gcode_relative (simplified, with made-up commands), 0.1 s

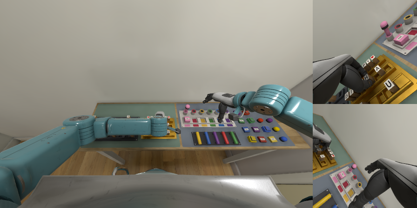R 399 -272 202, 0 -1 -100, 96 30 0, 96, tips 15 -12 123, 21 106 124, 4 106 125. L 398 -23 53, 0 0 -100, -100 -1 0, 3, tips 16 -33 124, 16 -59 125, 7 -45 63. Base. Head 0 53. Camera 115 0 625, 61 0 -80, 0 -100 0

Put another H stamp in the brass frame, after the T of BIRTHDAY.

T2 G91 G1 X-0.1 Y0.0 Z-1.2 A0.0 B0.0 C0.0 S0.0
T2 M100 (thumb) -1.9 6.0 2.0
T2 M100 (index) -1.0 -4.0 2.0
